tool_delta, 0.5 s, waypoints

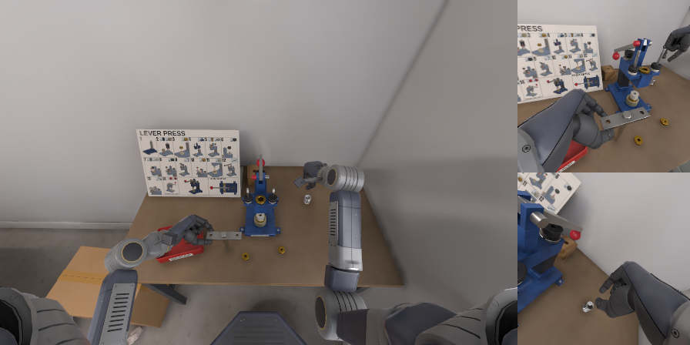R 176 568 444, -2 99 12, -15 -12 98, 3, tips 15 34 125, 16 60 126, 7 44 74, -10 40 66, -21 40 59. L -160 612 268, 63 78 1, -1 2 -100, 12, tips 16 -28 125, 15 -63 126, 7 -45 63, -10 -43 56, -22 -42 51. Base. Head 0 49. Camera 751, 0 75 66, 100 0 0

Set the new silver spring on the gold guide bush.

R454499602498502481499t500500500i500500500m499500499r500500501l500500500 L500500500500500500488t502483495i503518494m500500500r500500500l500500500 B500500500
